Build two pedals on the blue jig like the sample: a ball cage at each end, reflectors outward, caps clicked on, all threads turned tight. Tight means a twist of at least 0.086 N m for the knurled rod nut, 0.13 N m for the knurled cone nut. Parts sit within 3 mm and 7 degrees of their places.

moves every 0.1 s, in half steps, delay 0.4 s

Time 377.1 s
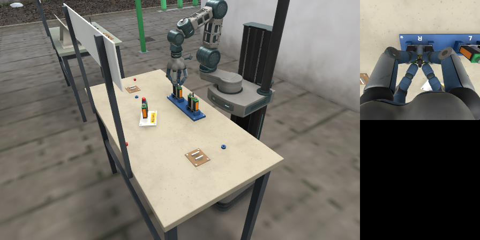C536 R489652556500600500477500403025t500477657i521500657m500521657r479500657e544559593

R497458500
R487458501
R460470508
R430486514
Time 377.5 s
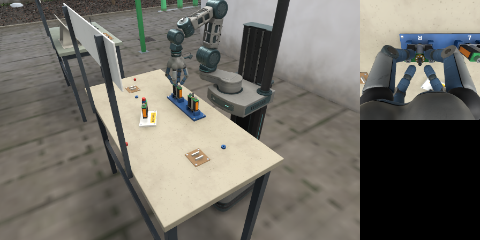C536 R489649556500600500477500403037t500471658i528500657m500528658r472500657e546560594

R402504517
R385518519
R377530522
R377536522
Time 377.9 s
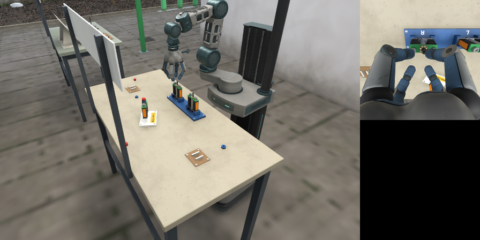C536 R483642557500600500477500403039t500471658i529500658m500529658r471500658e545559593

R378542521
R381546521
R386552521
R395554518
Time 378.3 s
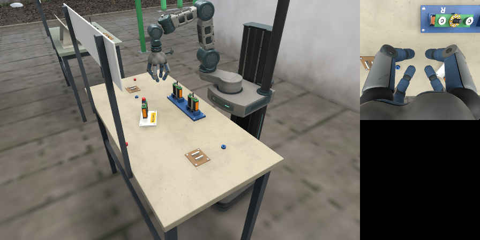C536 R455648563501600500477500403039t500471658i529500658m500529658r471500658e521561582

R416552514
R439548509
R463538505
R482528501
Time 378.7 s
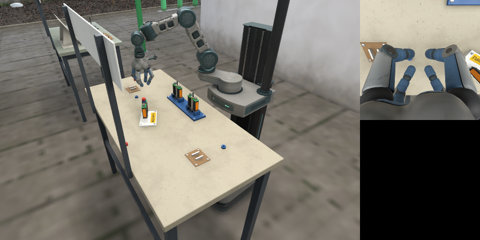C536 R434657567501600500477500403039t500471658i529500658m500529658r471500658e503567579

R493514501
hold
hold
hold
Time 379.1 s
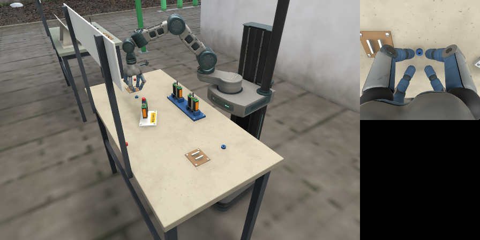C536 R422667569501600500477500403039t500471658i529500658m500529658r471500658e489576577

R500514497
R500530497
R501544499
R500550500e487520504
R500544500
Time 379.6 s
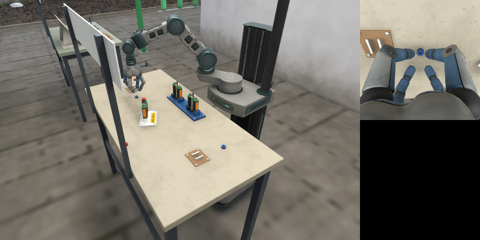C536 R422667569500600500477500403039t500471658i529500658m500529658r471500658e489576577

R500528500
R501514499
hold
hold
